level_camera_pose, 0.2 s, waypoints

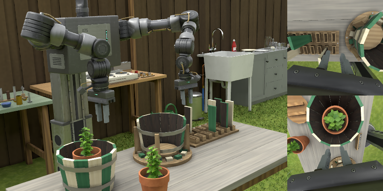R -182 407 1418, 1 100 0, -76 1 66, 30. L 206 452 1832, 5 100 0, -90 5 -43, 31. Base. Camera 684, -1 22 98, 100 4 0
R454602604501600500424501566030 L551613708505600500410505457031 B500500500

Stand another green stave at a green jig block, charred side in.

R454602604501600500424501565030 L579614724502600501419502441034 B500500501
